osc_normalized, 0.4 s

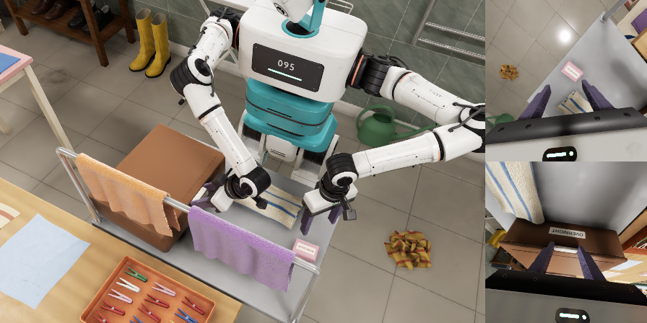R 451 -106 112, -4 -64 -76, 100 -6 0, 60. L 398 238 138, 1 0 -100, 76 -65 0, 80. Base. Camera 950 232 1066, -56 -24 -79, -44 90 4

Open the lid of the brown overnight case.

[-0.051, -0.011, 0.000, 0.001, -0.001, 0.031, 0.17, 0.000, 0.000, 0.000, 0.000, 0.000, 0.000, -0.25, 0.000, 0.000, 0.000]
